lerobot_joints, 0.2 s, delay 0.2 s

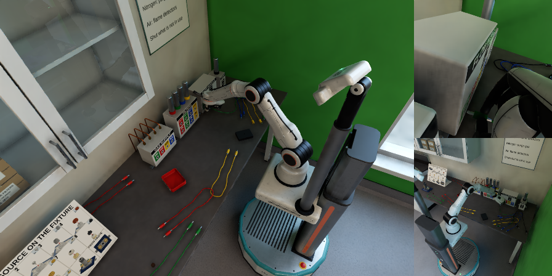R joints 16 42 86 -69 45 114, 752 -309 874, 34 -2 -94, -4 -100 1, 0, tips 25 51 154, 26 79 156, 9 64 89, -14 62 79, -31 60 71. Torso joints 508. Base. Camera -9 833 2049, 39 -55 -73, -86 -51 -7
{"j1.pos": 16.2, "j2.pos": 42.0, "j3.pos": 86.1, "j4.pos": -68.9, "j5.pos": 44.6, "j6.pos": 113.6, "grip.pos": 0, "thumb_x.pos": 25.2, "thumb_y.pos": 51.1, "thumb_z.pos": 153.8, "index_x.pos": 26.0, "index_y.pos": 79.2, "index_z.pos": 156.0, "middle_x.pos": 9.0, "middle_y.pos": 64.0, "middle_z.pos": 88.7, "ring_x.pos": -14.3, "ring_y.pos": 61.6, "ring_z.pos": 78.8, "little_x.pos": -31.5, "little_y.pos": 59.6, "little_z.pos": 71.4, "t1.pos": 507.9, "forward.pos": 0.0, "left.pos": 0.0, "turn_left.pos": 0.0}

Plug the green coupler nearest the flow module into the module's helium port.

{"j1.pos": 16.1, "j2.pos": 42.8, "j3.pos": 84.7, "j4.pos": -68.4, "j5.pos": 45.0, "j6.pos": 112.7, "grip.pos": 0, "thumb_x.pos": 27.2, "thumb_y.pos": 65.6, "thumb_z.pos": 146.8, "index_x.pos": 29.2, "index_y.pos": 66.1, "index_z.pos": 148.7, "middle_x.pos": 9.0, "middle_y.pos": 64.0, "middle_z.pos": 88.9, "ring_x.pos": -14.7, "ring_y.pos": 61.8, "ring_z.pos": 77.8, "little_x.pos": -30.8, "little_y.pos": 59.5, "little_z.pos": 71.4, "t1.pos": 507.9, "forward.pos": -0.1, "left.pos": 0.1, "turn_left.pos": 0.0}
